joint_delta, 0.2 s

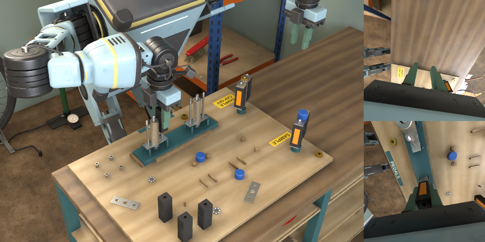R joints 140 45 -103 130 103 -83 -9, 379 -169 956, -1 -1 -100, 100 1 -1, 25. L joints 154 60 -106 114 112 -97 -36, 436 299 1058, 0 0 -100, 100 1 0, 32. Torso joints 381. Base. Camera 1187 -723 1762, -61 47 -64, 61 79 0

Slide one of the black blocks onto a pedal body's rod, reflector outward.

R471499481508457521510475 L500501500500500500500500 B500500500
